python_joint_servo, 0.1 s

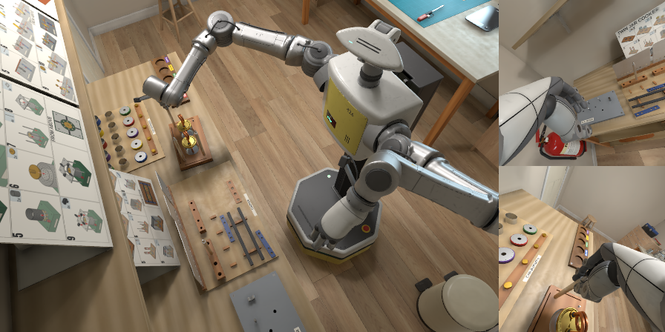R joints 85 68 -91 88 77 -102 138, 670 -506 1031, 0 0 -100, -23 -97 0, 0, tips 17 41 133, 28 58 136, 7 52 133, -11 47 60. L joints 47 115 -9 144 99 -82 75, 425 361 1255, 0 0 -100, -96 -26 0, 35, tips 14 -25 134, 26 -77 136, 7 -77 135, -11 -43 71. Torso joints 726. Base. Camera 660 554 2061, -15 -50 -85, -90 42 -8
right.servo_j([1.483, 1.194, -1.595, 1.535, 1.337, -1.784, 2.409])
right.gripper.move(0.000)
right.move_thumb(0.017, 0.041, 0.133)
right.move_index(0.028, 0.058, 0.136)
right.move_middle(0.007, 0.052, 0.133)
right.move_ring(-0.011, 0.047, 0.060)
left.servo_j([0.823, 2.001, -0.150, 2.517, 1.735, -1.426, 1.309])
left.gripper.move(0.035)
left.move_thumb(0.014, -0.025, 0.134)
left.move_index(0.026, -0.077, 0.136)
left.move_middle(0.007, -0.077, 0.135)
left.move_ring(-0.011, -0.043, 0.071)
torso.move(0.726)
base.move(0.000, 0.000, 0.000)

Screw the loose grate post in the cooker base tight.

right.servo_j([1.483, 1.210, -1.597, 1.562, 1.307, -1.755, 2.357])
right.move_thumb(0.016, 0.044, 0.132)
right.move_index(0.026, 0.059, 0.135)
right.move_middle(0.006, 0.060, 0.134)
right.move_ring(-0.011, 0.045, 0.065)
left.servo_j([0.821, 1.997, -0.147, 2.517, 1.734, -1.430, 1.310])
left.move_index(0.026, -0.076, 0.136)
